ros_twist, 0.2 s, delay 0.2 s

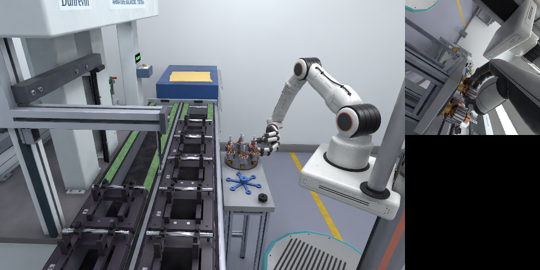R 473 -25 837, 40 91 -4, -91 40 0, 38, tips 21 37 176, 34 97 178, 8 97 178, -14 61 79, -31 60 72. Base. Camera -21 1088 1494, 54 -72 -44, -80 -60 1

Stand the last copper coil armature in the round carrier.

twist: {linear: {x: 0.002, y: 0.002, z: -0.001}, angular: {x: 0.00, y: 0.00, z: 0.00}}
gripper: {position: 0.026}
thumb: {thumb_x: 0.001, thumb_y: -0.120, thumb_z: 0.035}
index: {index_x: 0.007, index_y: 0.055, index_z: 0.015}
middle: {middle_x: 0.002, middle_y: 0.068, middle_z: 0.025}
ring: {ring_x: 0.000, ring_y: 0.000, ring_z: 0.000}
little: {little_x: 0.000, little_y: 0.000, little_z: 0.000}
cmd_vel: {linear: {x: 0.000, y: 0.000}, angular: {z: 0.00}}
